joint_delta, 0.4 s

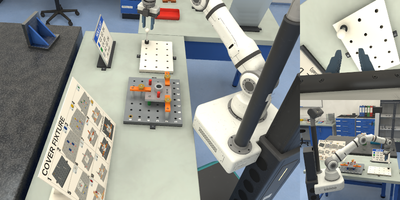R joints -11 54 55 0 71 -119, 752 139 1004, -1 0 -100, -76 -65 1, 37. Torso joints 543. Base. Camera -497 773 1816, 63 -34 -70, -44 -90 4

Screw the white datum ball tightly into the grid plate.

R516579373497542417500 B500500500
